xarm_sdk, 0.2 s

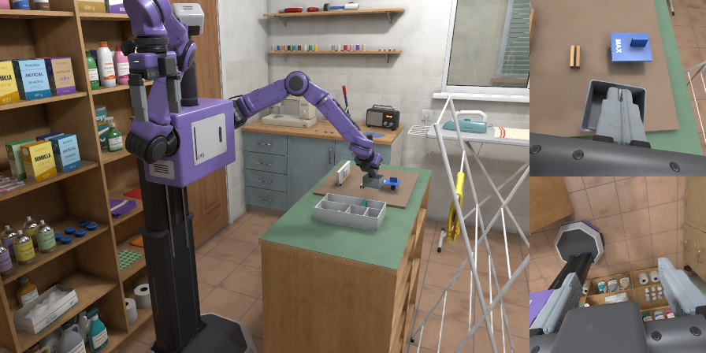R 339 -467 534, 0 0 -100, 0 -100 0, 94. L 597 494 135, 12 70 -71, 99 -17 0, 3. Base. Camera 956 -1131 690, -45 83 -33, 88 47 -2
right.set_servo_cartesian([339.3, -467.4, 534.3, 179.9, 0.0, 0.0])
right.set_gripper_position(850)
left.set_servo_cartesian([596.7, 494.1, 134.6, -179.8, -45.1, 80.1])
left.set_gripper_position(29)
base.move(0.0, 0.0, 0.0)

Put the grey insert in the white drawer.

right.set_servo_cartesian([339.8, -467.4, 534.2, 180.0, 0.0, 0.0])
left.set_servo_cartesian([597.5, 462.7, 148.5, -179.8, -45.1, 69.1])
left.set_gripper_position(0)
